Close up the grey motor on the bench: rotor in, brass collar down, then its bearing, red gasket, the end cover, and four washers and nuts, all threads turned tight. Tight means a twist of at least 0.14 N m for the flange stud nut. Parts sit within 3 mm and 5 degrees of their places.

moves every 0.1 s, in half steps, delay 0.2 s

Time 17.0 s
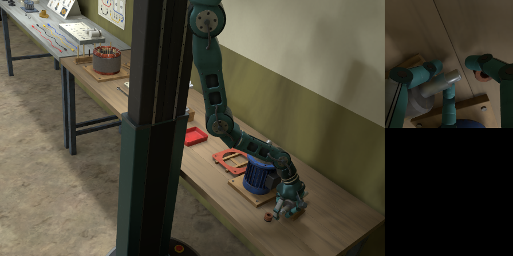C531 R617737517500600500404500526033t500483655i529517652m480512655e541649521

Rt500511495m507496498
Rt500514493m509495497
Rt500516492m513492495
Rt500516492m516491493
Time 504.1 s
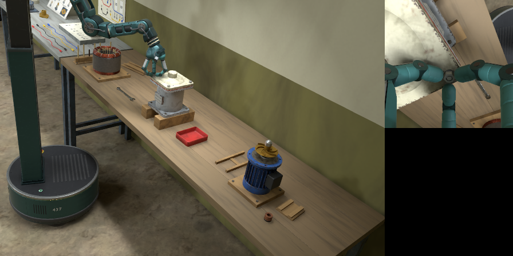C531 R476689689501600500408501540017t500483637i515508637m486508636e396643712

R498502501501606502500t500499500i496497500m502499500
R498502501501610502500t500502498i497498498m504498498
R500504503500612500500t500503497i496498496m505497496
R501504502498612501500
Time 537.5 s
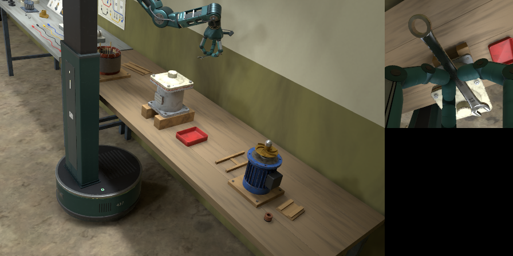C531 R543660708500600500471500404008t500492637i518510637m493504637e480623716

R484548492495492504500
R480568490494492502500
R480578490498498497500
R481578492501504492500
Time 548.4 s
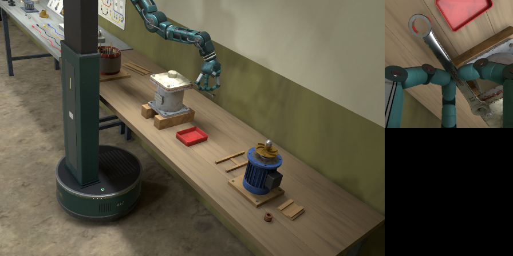C531 R541689664496600499409497542007t500493637i518510637m494504637e472627708

hold
R502498503500496500500
R505498506500490500500
R510498513500482500500
R515498519500476500500
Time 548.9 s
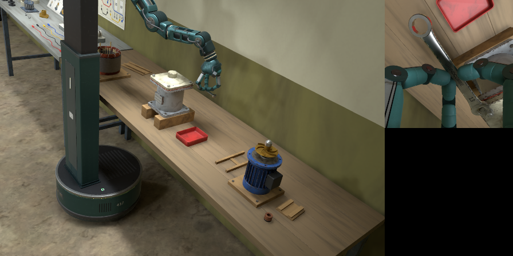C531 R542689665496600499409497541007t500493637i518510637m494504637e472627708

R517498525500470500500
R516498528502466499500
R515500529502466499500
R514500527500466500500
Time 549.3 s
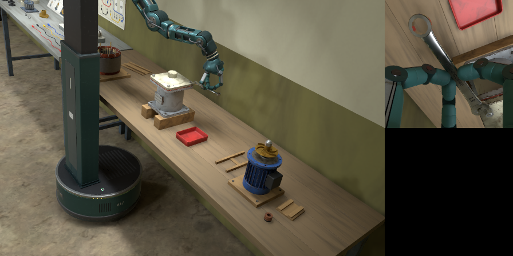C531 R545689669496600498402497521007t500493637i518510637m494504637e473626708

R510498530500466500500
R509498531500466500500
R507500532501466502500
R506500534501466502500
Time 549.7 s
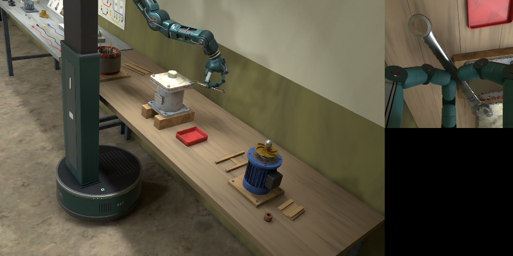C531 R548689675497600497400497495007t500493637i518510637m494504637e475625709

R503498533502464499500
R500500533502464499500
R497500532500466500500
R497500532500468500500
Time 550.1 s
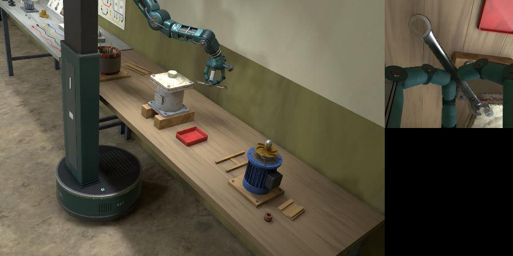C531 R549689682498600497405497469007t500493637i518510637m494504637e475625710

R496498531500470500500
R494498525501472502500
R495500516501480502500
R497500510500488500500
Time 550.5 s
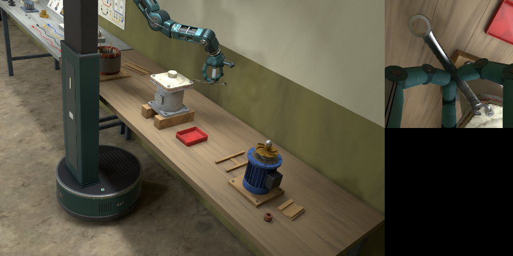C531 R548689689499600496415497447007t500493637i518510637m494504637e475626712

hold
R500500503
hold
hold
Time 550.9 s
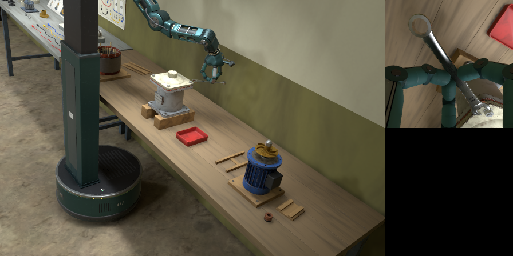C531 R548689691499600496419497441007t500493637i518510637m494504637e475627713

R493498498
R488498494
R487500493501500502500
R491500495
R494498495
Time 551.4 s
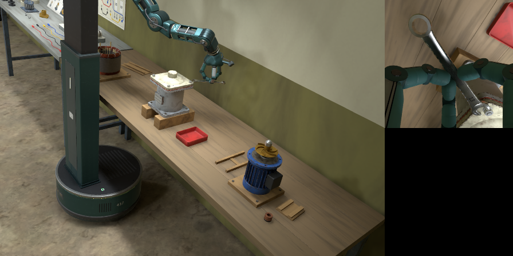C531 R546689691499600496419497441007t500493637i518510637m494504637e474628713

R493498498
R493500498
R493500498
hold
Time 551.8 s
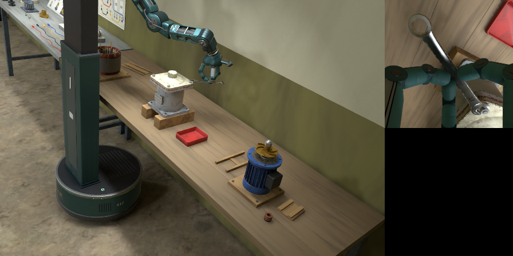C531 R545689690498600497419497441007t500493637i518511637m494504637e473628712

R493500500
hold
hold
R500500503
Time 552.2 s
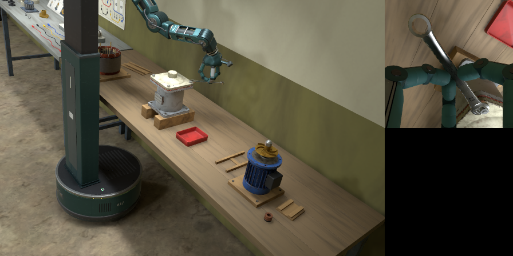C531 R545689690499600497420497441007t500493637i518511637m494504637e473628712

R506500505
R513498507
R516498508
R511500504
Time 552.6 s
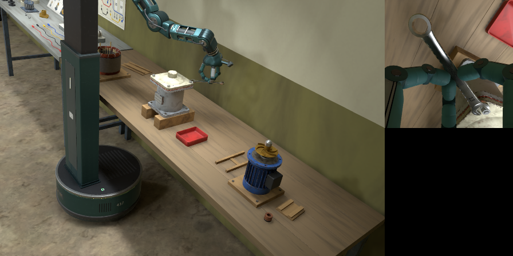C531 R546689690498600497419496441007t500493637i518511637m494504637e474628712

hold
hold
R500498500
hold
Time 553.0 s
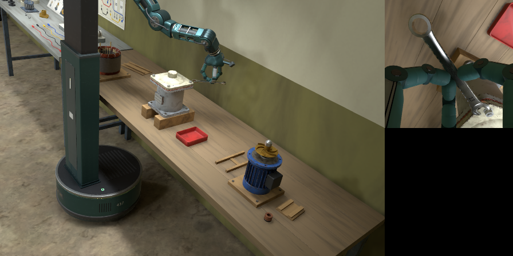C531 R548689691498600497419496441007t500493637i518511637m494504637e476626713

hold
R500500500
R500500497497504500500
R500498493497506500500
R500498493499506498500
